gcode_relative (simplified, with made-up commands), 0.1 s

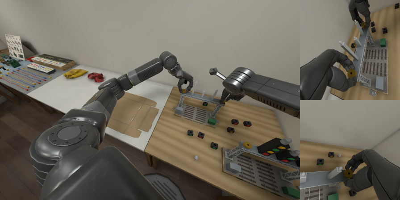R 627 9 169, 5 5 -100, 95 -30 3, 20, tips 13 28 125, 24 63 125, 5 62 125, -10 43 56, -22 42 51. L 571 212 170, -2 -8 -100, -79 61 -3, 20, tips 15 -28 124, 24 -62 125, 7 -64 125, -10 -43 56, -22 -42 51. Base. Head 40 43. Camera 91 55 588, 51 47 -73, 64 -77 -4

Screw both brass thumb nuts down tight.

T1 G91 G1 X1.0 Y0.0 Z-0.4 A-0.1 B0.1 C9.6 S22.7
T1 M100 (thumb) -0.1 -2.1 0.5
T1 M100 (index) 0.1 1.0 0.0
T1 M100 (middle) 0.0 1.3 0.1
T2 G91 G1 X-0.5 Y0.4 Z-0.5 A-0.3 B-0.2 C9.8 S22.7
T2 M100 (thumb) 0.3 1.1 0.2
T2 M100 (middle) 0.0 -1.3 0.1
